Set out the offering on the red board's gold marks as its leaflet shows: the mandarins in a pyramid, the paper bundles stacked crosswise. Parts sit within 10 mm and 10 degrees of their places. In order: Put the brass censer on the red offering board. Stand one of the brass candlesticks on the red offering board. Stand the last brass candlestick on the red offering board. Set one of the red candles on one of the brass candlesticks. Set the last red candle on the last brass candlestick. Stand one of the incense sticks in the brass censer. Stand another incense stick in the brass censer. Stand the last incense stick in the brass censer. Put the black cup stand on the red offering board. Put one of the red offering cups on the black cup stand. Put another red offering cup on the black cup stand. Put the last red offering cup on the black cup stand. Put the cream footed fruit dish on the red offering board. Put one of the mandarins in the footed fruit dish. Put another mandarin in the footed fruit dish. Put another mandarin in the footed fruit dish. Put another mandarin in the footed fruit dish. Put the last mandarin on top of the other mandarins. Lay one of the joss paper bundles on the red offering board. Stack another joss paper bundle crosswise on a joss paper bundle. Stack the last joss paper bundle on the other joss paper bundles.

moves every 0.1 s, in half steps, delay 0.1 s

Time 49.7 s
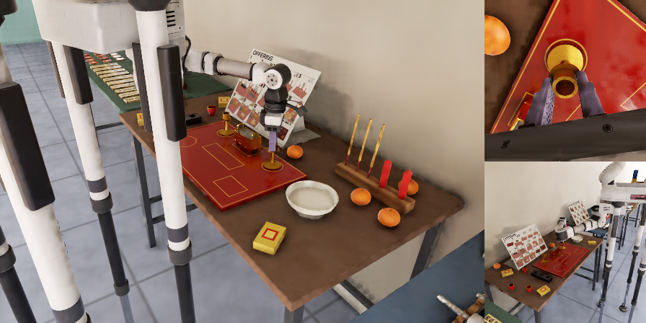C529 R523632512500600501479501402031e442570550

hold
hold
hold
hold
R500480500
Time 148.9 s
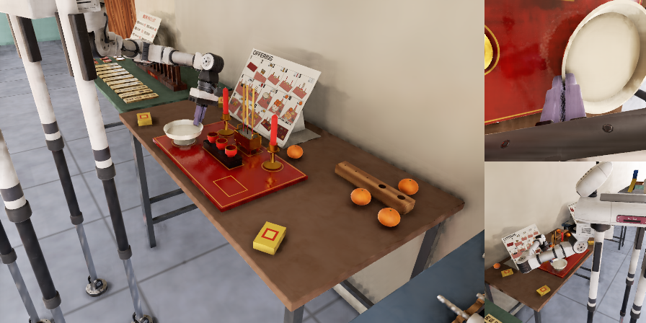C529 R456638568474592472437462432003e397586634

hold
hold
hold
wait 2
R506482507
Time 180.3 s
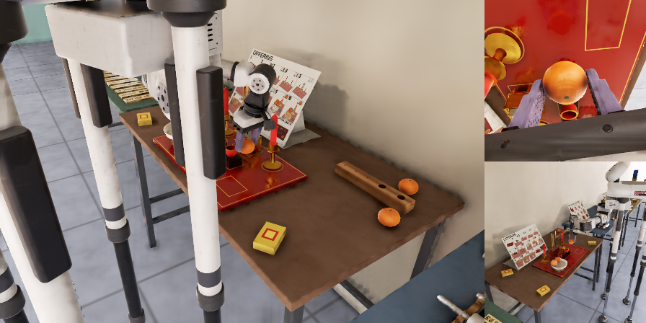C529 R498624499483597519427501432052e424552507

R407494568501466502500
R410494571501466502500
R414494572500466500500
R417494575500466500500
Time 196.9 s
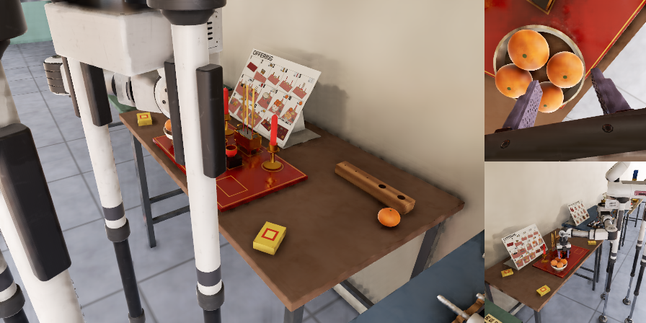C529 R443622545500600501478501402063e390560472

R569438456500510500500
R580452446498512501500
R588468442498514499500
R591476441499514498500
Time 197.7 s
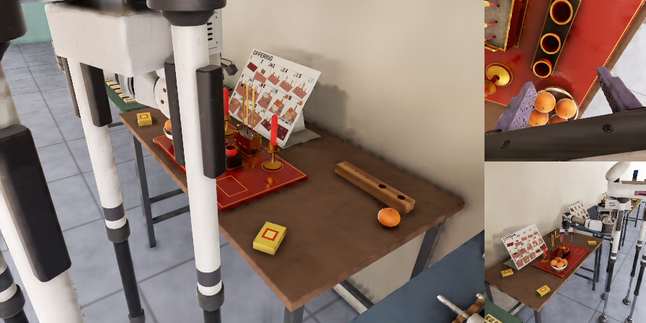C529 R475604524500600501462501408078e396549481

R593488439500514500500e550496561
R595490438500512500500e560490564
R595492438499512498500e570488565
R593494440499514498500
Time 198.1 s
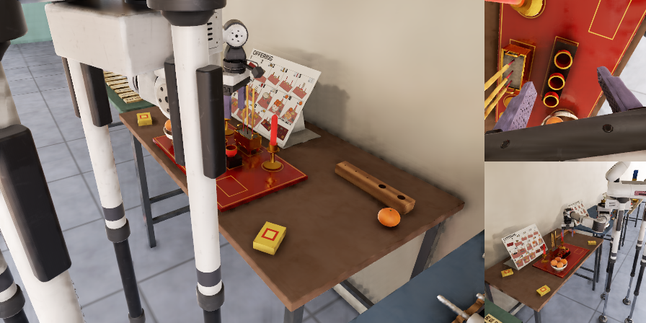C529 R495602510500600501453500412078e407547493

R593498439499514498500
R593500439500512500500
R595504438500512500500
R595506438499514498500
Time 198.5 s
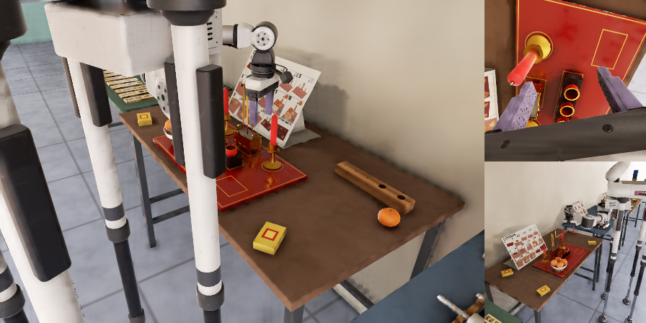C529 R514601497500600501445501416078e425544507

R593510439499514498500
R591514439498512499500
R593518439498512501500
R593520439500514500500
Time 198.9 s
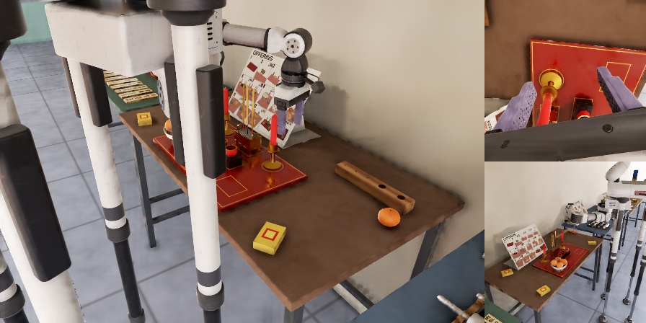C529 R534603484500600500437500422078e450542516

R593520440499514498500
R591522441499512498500
R591524439499512498500
R591524439499514498500e617522486
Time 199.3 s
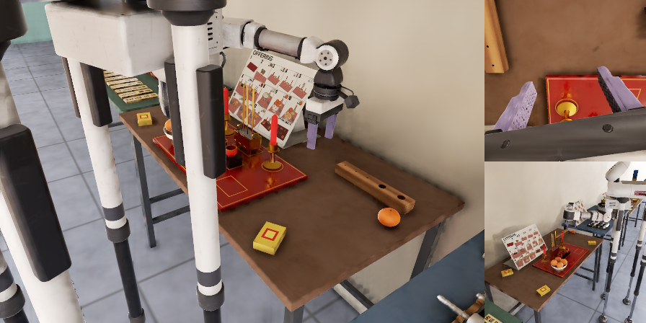C529 R553608471500600500430500428078e477543518

R591524441499514498500
R590526442500512500500
R590530442502512499500
R588536442501512498500
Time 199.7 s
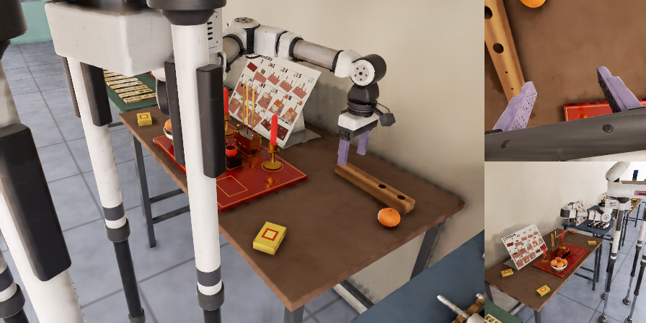C529 R572613458500600500424500435078e502547513

R582548446499514498500
R576560452499514498500
R559570460499510498500
R542576474499508498500
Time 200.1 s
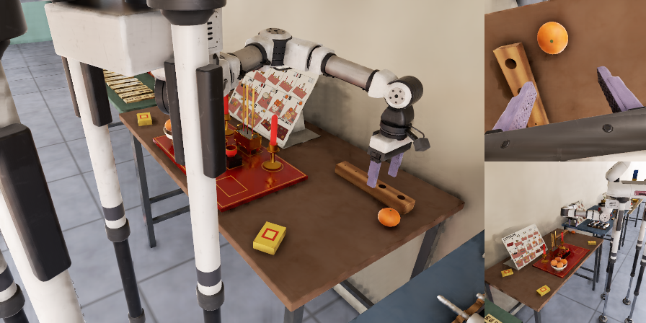C529 R590623446500600500418500443078e521553503

R523568487
R509550495
R504526499
hold
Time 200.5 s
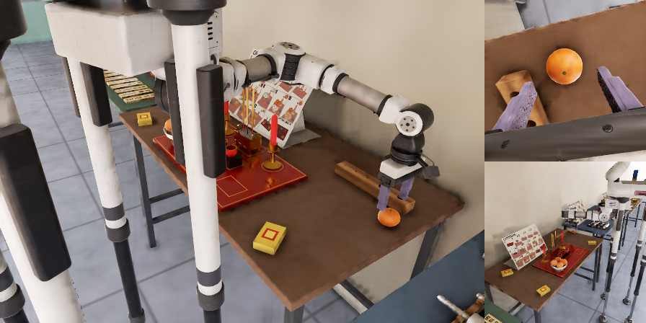C529 R596637442500600500416500446078e528560498

R500500500
hold
R500502500
R500510500
R500522500
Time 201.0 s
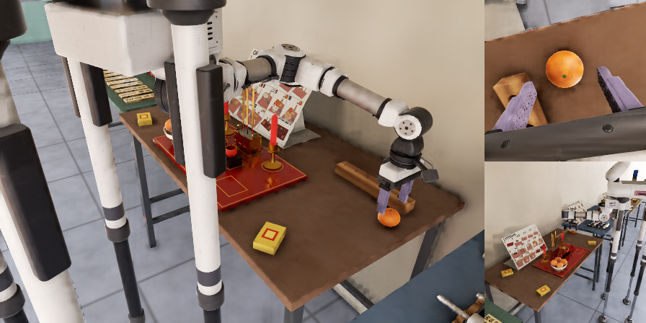C529 R596638442501600500416500446078e528561498

R500536500
R498542501500500500472
R499538502
R501526502
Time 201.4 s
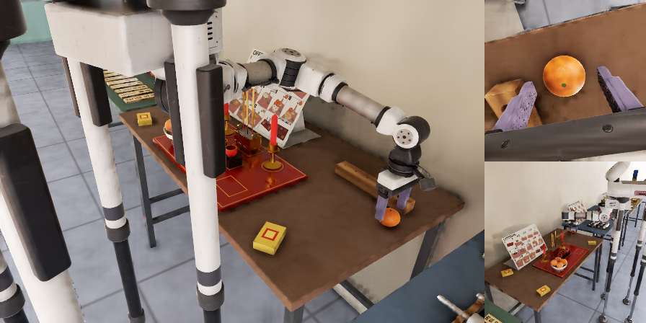C529 R596644442501600500416500446078e528564498

R500514500
hold
hold
hold
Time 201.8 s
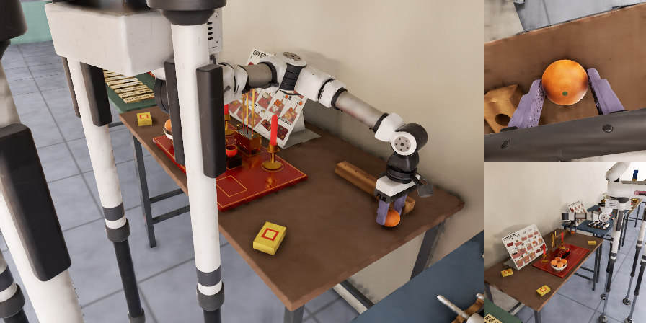C529 R596648442501600500416500446054e528566497

hold
R500500500500500500496
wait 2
R500482500
R500462500
R500434500
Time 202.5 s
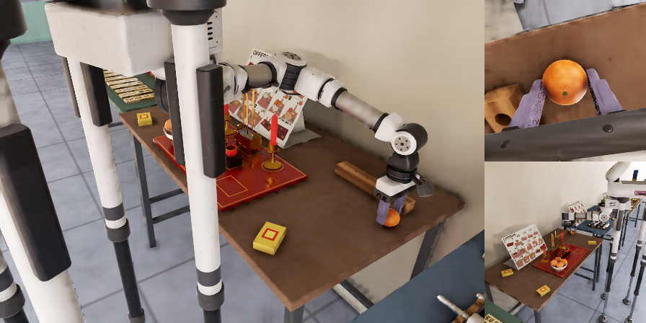C529 R596647442501600500416500446052e528566498

R499412498
R500394500
R500388500e495450504
R500386500
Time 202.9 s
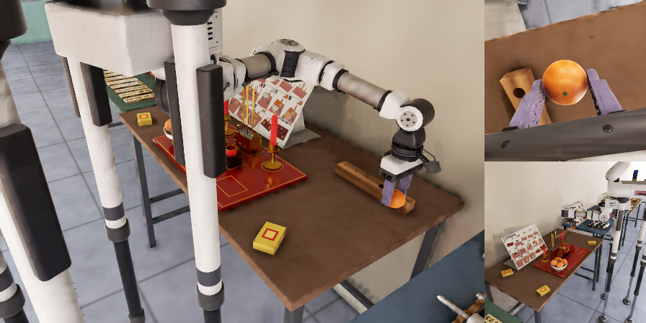C529 R596630442501600500416501446052e527556499

R500388500
R500388500
R502388499
R502390499
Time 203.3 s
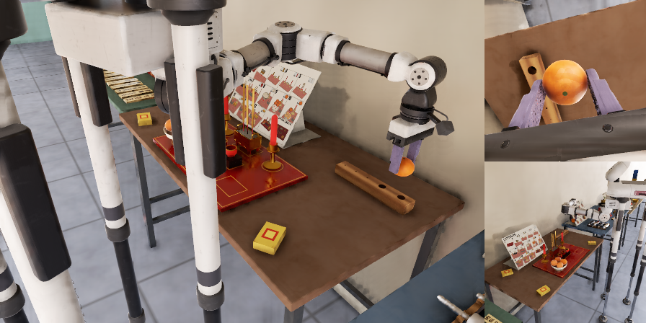C529 R596606442501600500416501446052e525545499

R500398500
R500420500
R500444500
R500472500
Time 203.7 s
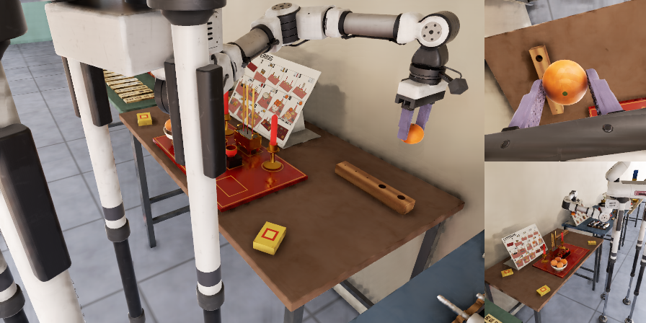C529 R596585442501600499416501446052e524535498

R500492500
hold
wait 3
B500501500
B500503500
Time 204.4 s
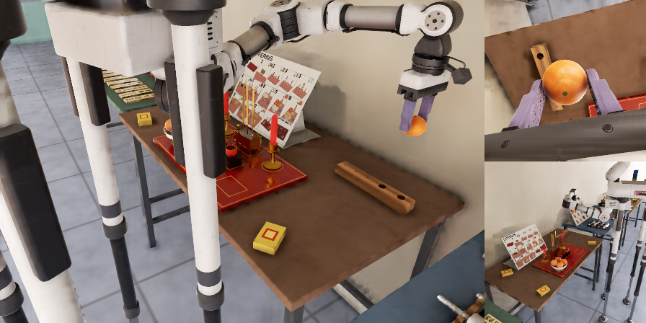C529 R596581442501600500416500446052e524533497

B501507500
B501511500
B501515500
B502518500
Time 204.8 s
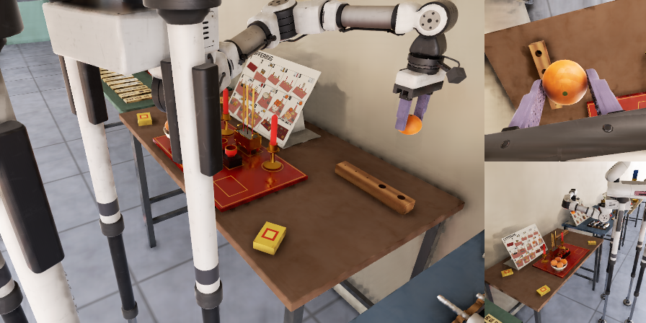C529 R593581444501600500416500446052e523533499

B502521499
B502524499
B503527499
B503530500
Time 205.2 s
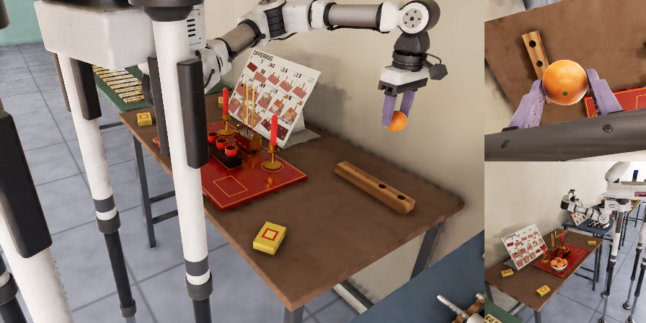C529 R587581450501600500416500446052e517533504

B503533500
B503536500
B504538499
B504540499
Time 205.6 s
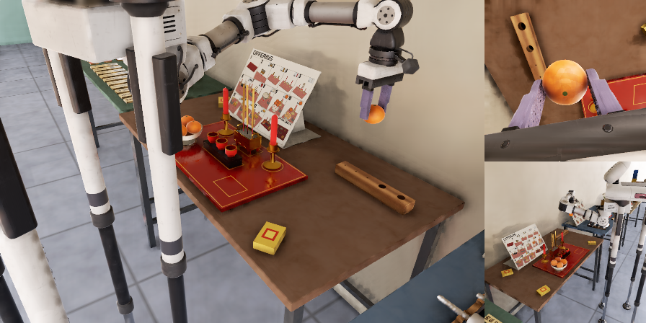C529 R576581460501600500416500446052e507533514

B504542499
B504543499
B504544499
B504545500
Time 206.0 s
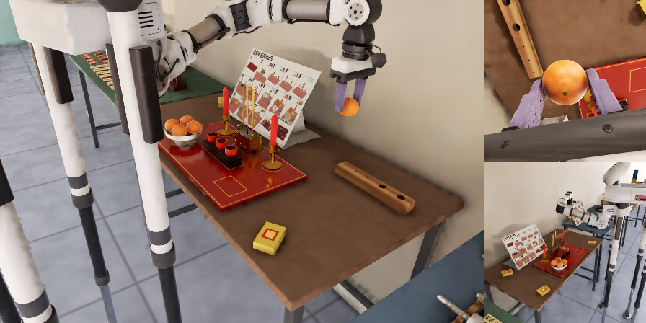C529 R564581472501600500416500446052e495533526

B504546500
R500498500 B504547499
B505547499
B505546499
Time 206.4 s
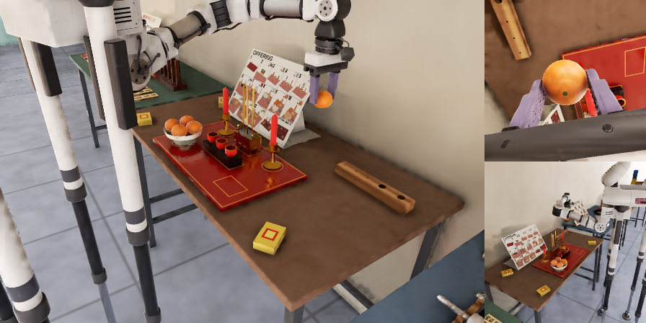C529 R550581485501600500416500446052e481533539

B504545499
B504545499
B504544500
B504543500
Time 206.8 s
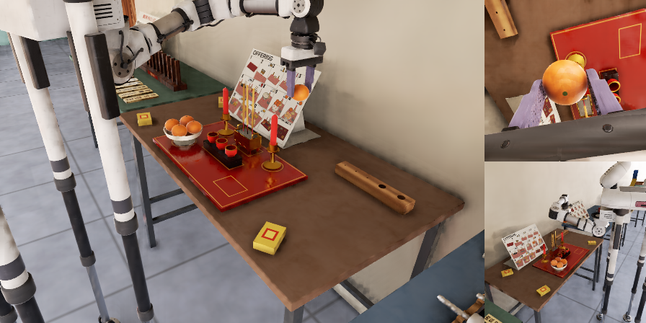C529 R536581498501600500415500447052e467533553

B504541499
B504538499
B503536499
B503534500
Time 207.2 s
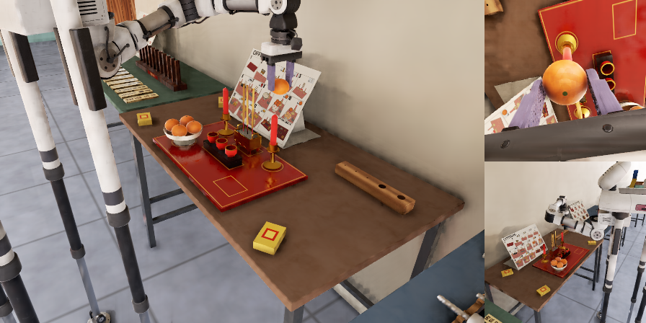C529 R524581510501600500415500447052e455533565

B503532500
B503529500
B502525499
B502522499
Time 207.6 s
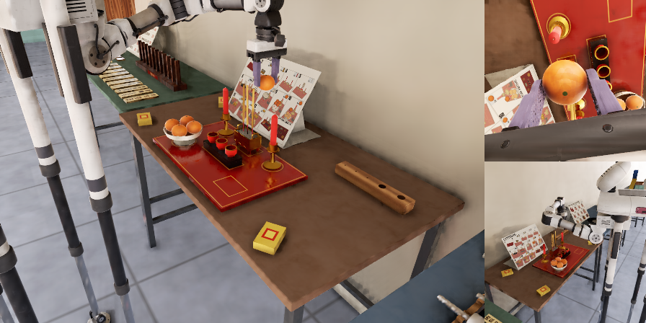C529 R515581519501600500415500447052e446533574

B502519500
B502516500
B501512500
B501508500
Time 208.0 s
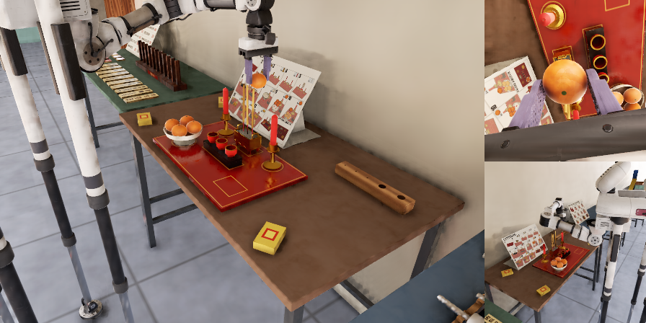C529 R510581525501600500415500447052e440533580

B500504500
hold
hold
hold
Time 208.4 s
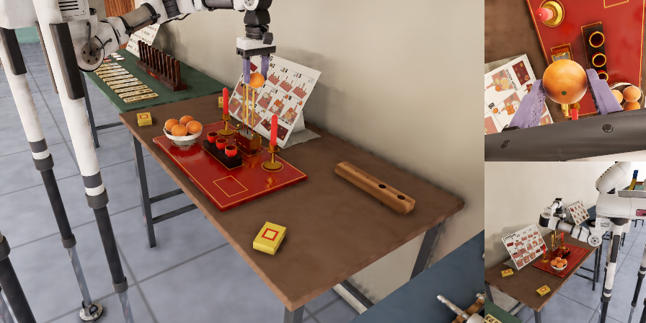C529 R509581525501600500415500447052e438533581

hold
hold
R489492505
R474486511
R447498525
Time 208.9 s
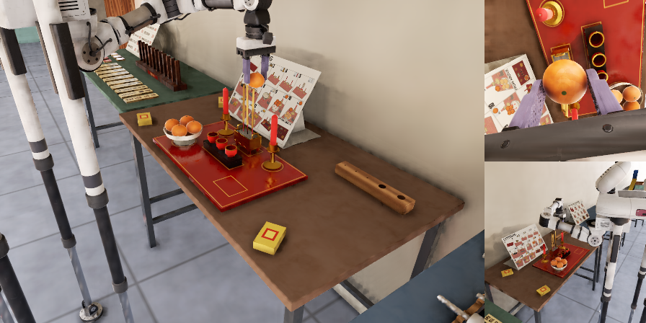C529 R508581526501600500415500447052e438533582

R425518536
R414534541
R412542541
R410548542
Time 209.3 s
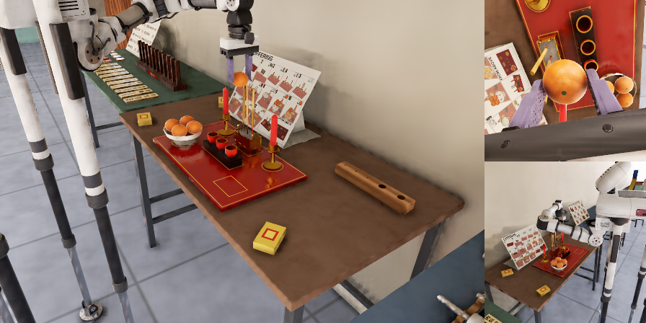C529 R494584532501600500415501447052e425534591

R411550539
R411550539
R412550541
R412552541
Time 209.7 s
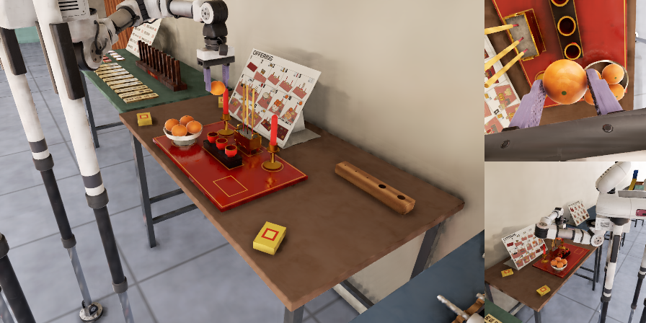C529 R476594541501600500415501447052e406539600

R414552541501498502500
R415556538e397538512
R419558537
R426564533
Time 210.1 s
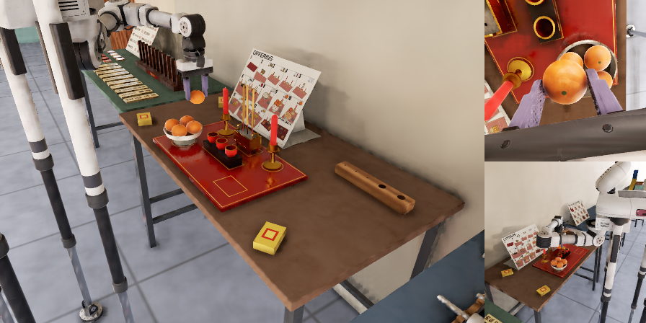C529 R458605550501600500416501446052e385546604

R439564528
R463556517
R484544509
R497526503
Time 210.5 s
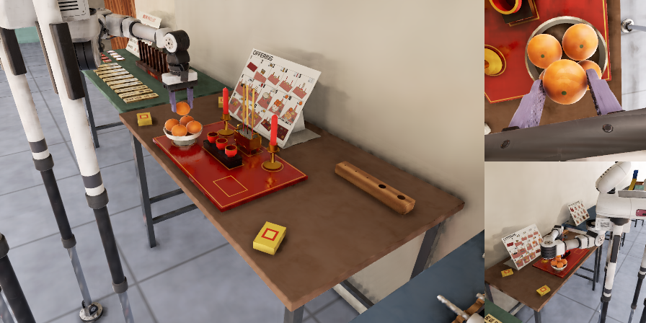C529 R445619556500600500416500446052e369553604

R500508500
hold
hold
hold
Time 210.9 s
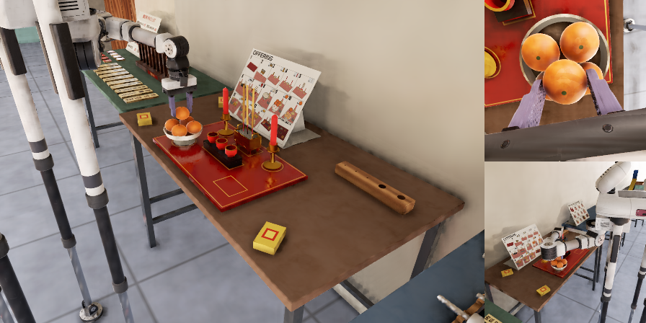C529 R445622556500600500416500446052e368554604

hold
R500510500
R500520500
R502522499
R502518499500500500511
R500512500
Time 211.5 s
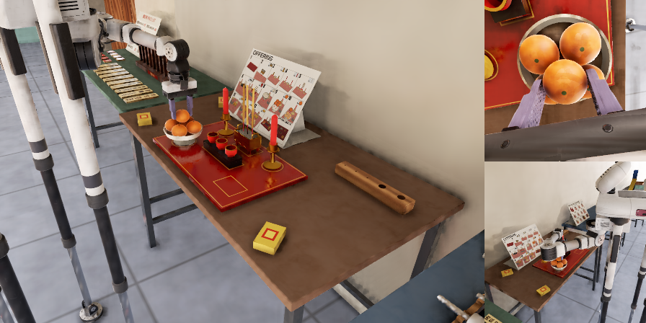C529 R445625556500600500416500446052e369556604

R500506500
hold
hold
hold
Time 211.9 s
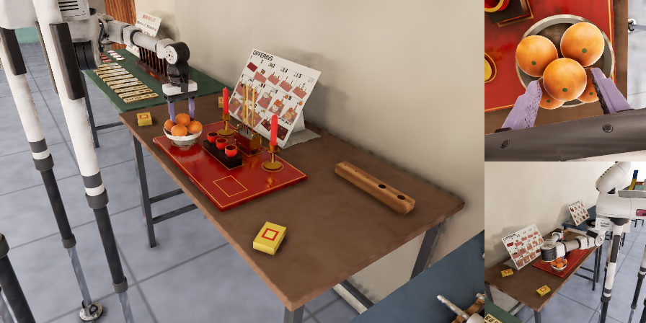C529 R445627556500600500416500446063e369557604

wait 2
R500480500
R497460503
R489452511
R475460524500502500517e454486490
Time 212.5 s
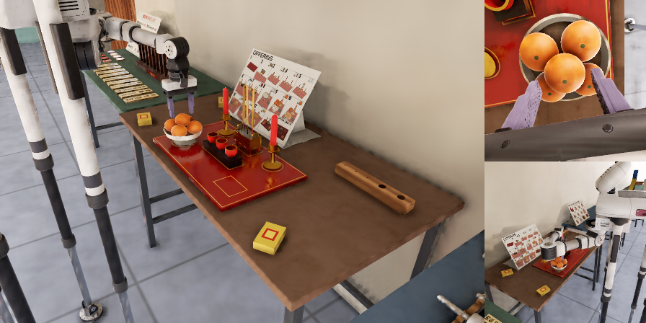C529 R444621557500600500416500446063e368554604

R457480545498506501500
R437502565498510501500
R426518577500510500500
R422524578502512499500
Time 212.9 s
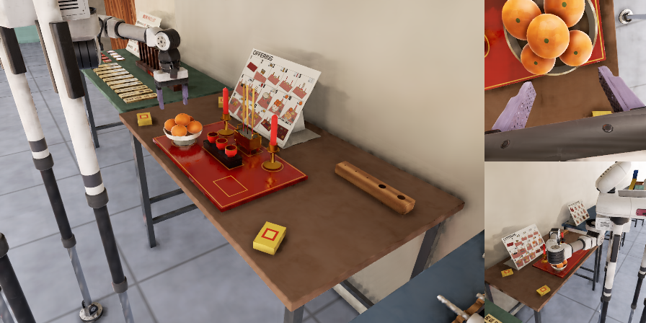C529 R434619568500600500413500450080e353553600

R422530578500512500500
R423534580500512500500e413514441
R425536579500510500500
R425536579501510502500
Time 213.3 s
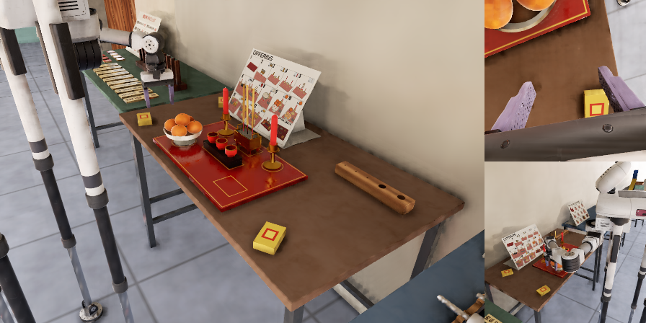C529 R418625585501600499409500458080e331554588

R425536579502512501500
R426542575502512501500
R431548571500512500500
R439552565500510500500
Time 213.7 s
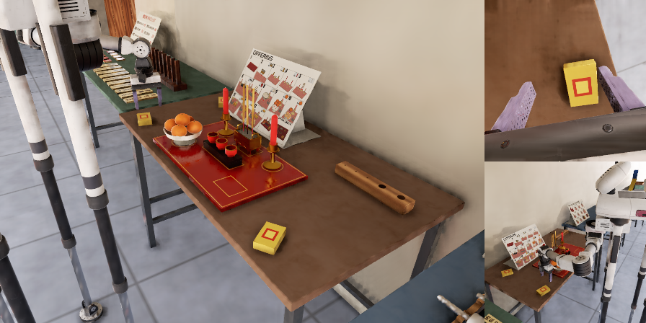C529 R403633601500600500406500466080e319556578

R459550545
R477542523502504501500
R492524508e499518498
R499508502500500500500
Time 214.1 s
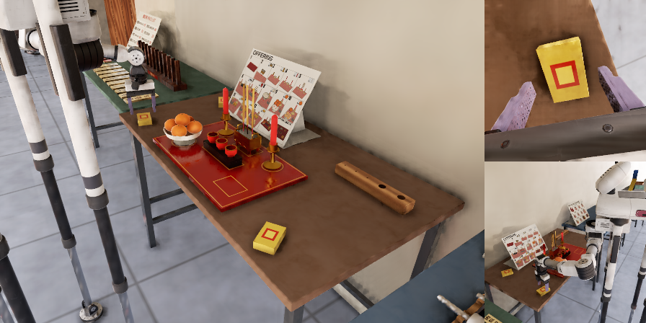C529 R395643609500600500405500470080e315559575

hold
hold
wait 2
R499500498
R501500498
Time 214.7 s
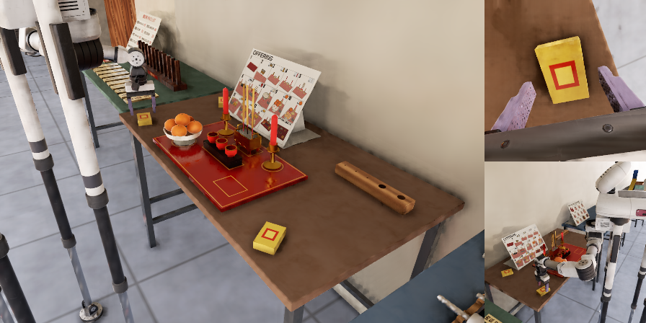C529 R395643609500600500405500469080e315561574

hold
hold
hold
R500516500
R500534500500500500460
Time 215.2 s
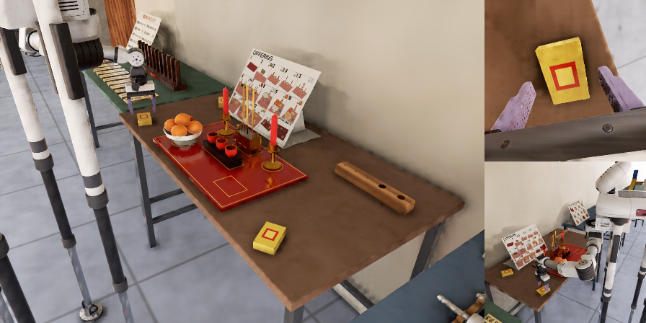C529 R395643609500600500405500469080e315561575

R500540500500500500460
R501534502500500500460
R500520500
R500506500500500500460
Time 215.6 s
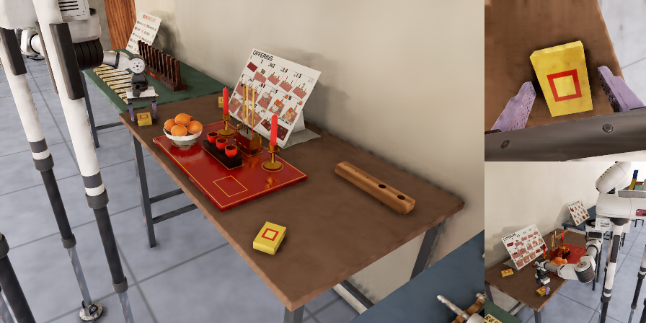C529 R395651609500600500405500469075e316565575

R500500500500500500460
R500500500500500500490
R500500500500500500490
R500500500500500500490
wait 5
R500484500
